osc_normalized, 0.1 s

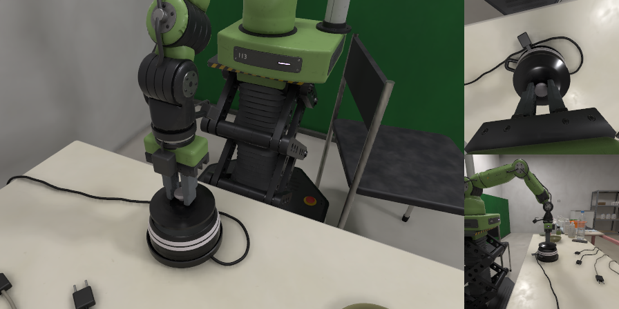R 487 18 704, 0 0 -100, 0 100 0, 25. Camera 838 277 1116, -73 -33 -60, -42 91 2

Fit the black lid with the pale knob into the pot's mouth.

[0.000, 0.000, -0.021, 0.000, 0.000, 0.000, 1.00]
